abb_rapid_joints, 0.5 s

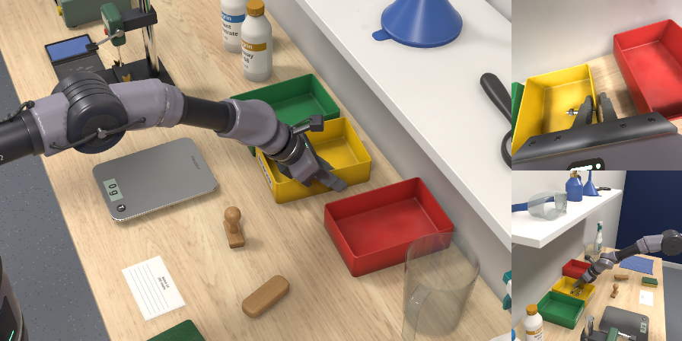R joints -51 83 42 -31 20 29, 555 590 29, 50 40 -77, 63 -78 0, 19. Torso joints 272. Camera 866 -547 1231, -28 65 -71, 93 36 -3
MoveAbsJ [-50.9,82.7,42.4,-31.5,20.2,29.5], vmax, fine, tool0;
g_MoveTo 19.0;
Set_torso [272.2];

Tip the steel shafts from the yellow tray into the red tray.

MoveAbsJ [-50.8,81.4,43.9,-31.8,19.9,30.0], vmax, fine, tool0;
g_MoveTo 0.0;
